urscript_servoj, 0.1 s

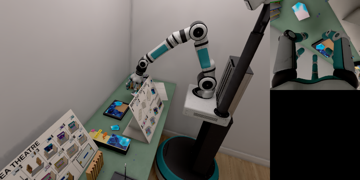R joints -7 17 118 1 28 -75, 587 68 134, 29 4 -96, 13 99 8, 72, tips 0 -44 147, 42 -14 147, 26 35 147, -26 36 146, -43 -14 147. Torso joints 637. Base. Camera 195 1098 841, 28 -79 -55, -93 -37 4
servoj([-0.1245, 0.2960, 2.0515, 0.0107, 0.4923, -1.3099])
rq_move(138)
set_thumb([0.000, -0.044, 0.147])
set_index([0.042, -0.014, 0.147])
set_middle([0.026, 0.035, 0.147])
set_ring([-0.026, 0.036, 0.146])
set_little([-0.043, -0.014, 0.147])
set_torso([0.637])
set_base([0.000, 0.000, 0.0000])

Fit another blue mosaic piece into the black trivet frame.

servoj([-0.0367, 0.2624, 2.0977, 0.0087, 0.5903, -1.4011])
rq_move(137)
set_index([0.043, -0.014, 0.146])
set_middle([0.026, 0.035, 0.146])
set_ring([-0.027, 0.037, 0.147])
